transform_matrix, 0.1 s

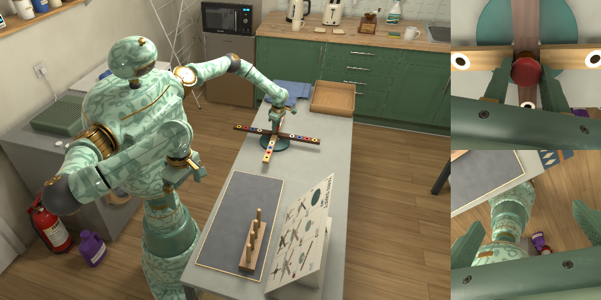R 370 -225 442, 0 0 -100, 0 -100 0, 110. L 305 618 98, -2 1 -100, -4 -100 -1, 34. Base. Camera 809 -682 1127, -41 64 -65, 86 52 -3
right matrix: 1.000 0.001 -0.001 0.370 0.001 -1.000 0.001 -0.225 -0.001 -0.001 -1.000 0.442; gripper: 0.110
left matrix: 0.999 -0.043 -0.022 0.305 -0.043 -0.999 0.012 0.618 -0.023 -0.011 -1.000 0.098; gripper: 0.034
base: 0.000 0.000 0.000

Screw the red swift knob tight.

right matrix: 1.000 0.001 -0.001 0.370 0.001 -1.000 0.002 -0.225 -0.001 -0.002 -1.000 0.442
left matrix: 0.857 -0.514 -0.020 0.305 -0.514 -0.857 0.006 0.617 -0.020 0.005 -1.000 0.098; gripper: 0.000
